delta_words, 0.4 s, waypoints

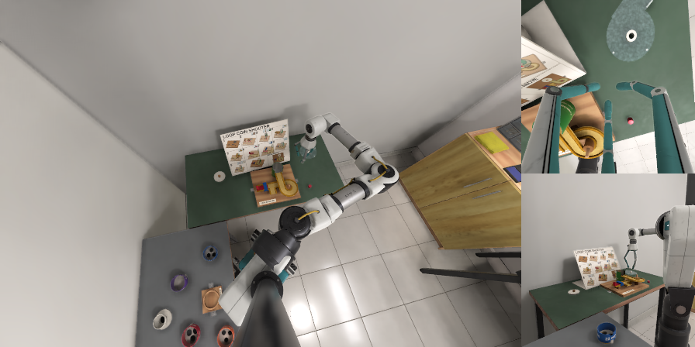R 259 949 570, -1 100 0, 77 0 -64, 37, tips 0 -25 199, 21 12 199, -21 12 200. Base. Head -48 64. Camera 1048, 0 90 43, 100 0 0

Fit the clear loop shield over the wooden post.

R right 72 down 47 away 99 ccw 3 close 1t500500500i500500500m500500500 E501500
